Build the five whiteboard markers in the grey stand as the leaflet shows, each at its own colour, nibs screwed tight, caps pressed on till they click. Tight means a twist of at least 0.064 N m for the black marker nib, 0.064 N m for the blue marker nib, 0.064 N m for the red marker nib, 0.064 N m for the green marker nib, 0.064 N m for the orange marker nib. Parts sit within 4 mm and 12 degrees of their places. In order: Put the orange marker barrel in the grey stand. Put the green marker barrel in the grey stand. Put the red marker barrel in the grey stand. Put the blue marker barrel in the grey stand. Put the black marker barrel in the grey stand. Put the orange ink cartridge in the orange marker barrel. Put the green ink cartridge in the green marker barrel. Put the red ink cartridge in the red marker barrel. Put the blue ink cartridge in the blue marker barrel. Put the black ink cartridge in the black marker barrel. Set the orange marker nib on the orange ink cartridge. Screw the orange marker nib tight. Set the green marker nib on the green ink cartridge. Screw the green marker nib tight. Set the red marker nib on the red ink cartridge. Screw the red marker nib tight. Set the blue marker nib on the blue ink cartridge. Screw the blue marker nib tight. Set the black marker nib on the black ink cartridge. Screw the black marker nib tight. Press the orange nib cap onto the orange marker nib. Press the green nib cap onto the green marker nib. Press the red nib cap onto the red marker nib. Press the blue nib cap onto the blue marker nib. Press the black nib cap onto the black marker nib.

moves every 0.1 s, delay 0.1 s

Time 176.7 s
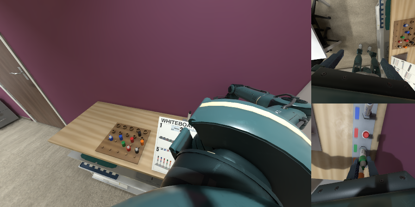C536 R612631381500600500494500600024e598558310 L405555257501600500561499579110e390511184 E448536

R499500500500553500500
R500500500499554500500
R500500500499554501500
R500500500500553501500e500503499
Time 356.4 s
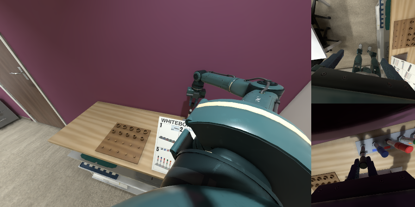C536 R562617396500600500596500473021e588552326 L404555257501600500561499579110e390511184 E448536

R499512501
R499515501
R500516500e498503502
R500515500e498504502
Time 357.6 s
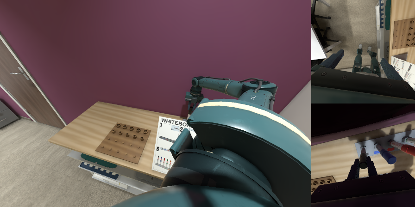C536 R562626397500600500596500473021e587552329 L405555257501600501561499579110e390511184 E448536

R501500499
hold
R500500500
hold
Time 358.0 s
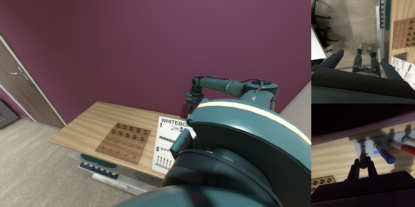C536 R562626396500600500596500473021e587552328 L404555257501600500561499579110e390511184 E448536

hold
R500500500500500500516
hold
hold
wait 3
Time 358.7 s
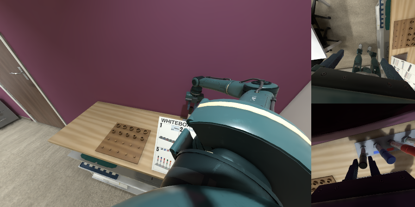C536 R562626396500600500596500473034e587552328 L404555257501600500561499579110e390511184 E448536

hold
hold
R500496500
R500489500
R499477500500500500512
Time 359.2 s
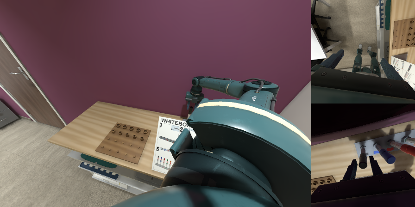C536 R562626396500600500596500473037e587552327 L404555257501600500561499579110e390511184 E448536

R499464499
R498457493500500500532
R496457484e509503489
R493464473499500500540e512507483
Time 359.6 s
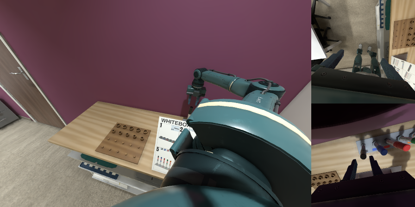C536 R562611395500600500596500473037e589552325 L404555257501600500561499579110e390511184 E448536

R490476462499500500540
R488486456500500500540
R487493453499500500537
R488497460499500500531
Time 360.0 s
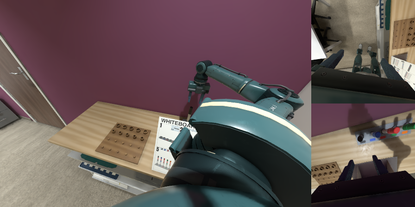C536 R558600383500600501596500473055e595555316 L404555257501600500561499579110e390511184 E448536

R492499472e507506485
R495500484
R498500493
hold
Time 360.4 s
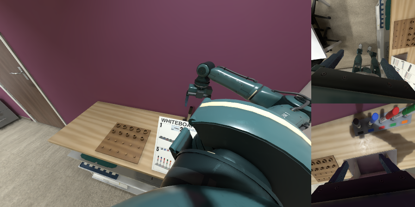C536 R554598368500600501596500473090e599556308 L404555257501600500561499579110e390511184 E448536

R500500500
hold
hold
hold
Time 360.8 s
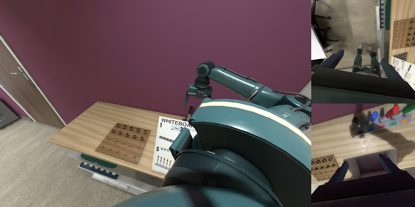C536 R554598367500600500596500473090e599556308 L404555257501600500561499579110e390511184 E448536

hold
hold
hold
hold
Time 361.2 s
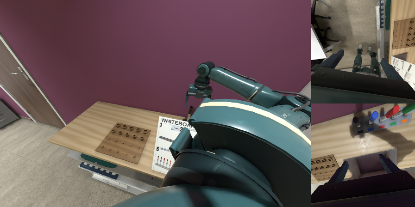C536 R554598367500600500596500473090e599556308 L404555257501600500561499579110e390511184 E448536

hold
hold
hold
hold
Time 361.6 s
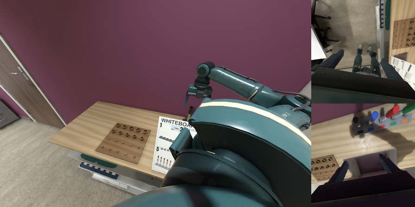C536 R554598367500600500596500473090e599556308 L404555257501600500561499579110e390511184 E448536

done
